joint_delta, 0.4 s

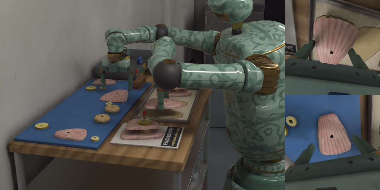R joints 113 37 -89 87 -125 116 123, 602 -202 56, 0 0 -100, -93 37 0, 110. L joints 113 14 -86 113 134 -113 120, 421 1 55, 0 0 -100, -28 -96 0, 98. Torso joints 160. Base. Camera 572 1511 601, -4 -95 -32, -100 5 -1

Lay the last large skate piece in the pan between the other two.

R465500501503489468518500 L457500480503441517491497 B500500500
